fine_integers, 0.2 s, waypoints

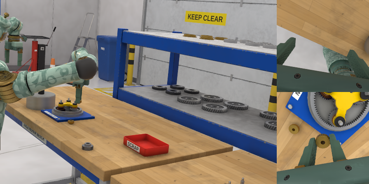R 502 -230 98, 0 0 -100, 78 62 0, 28. L 510 338 198, 0 0 -100, 0 -100 0, 110. Base. Camera -782 -1636 537, 76 62 -19, 64 -76 9
50240,-23048,9847,13689,28272,13,2808,51045,33759,19773,-31370,-5,60,11000,0,0,0

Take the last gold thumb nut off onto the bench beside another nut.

48928,-26498,6268,19701,24486,-73,0,51066,33794,19828,-31420,-23,4,11000,18,25,7
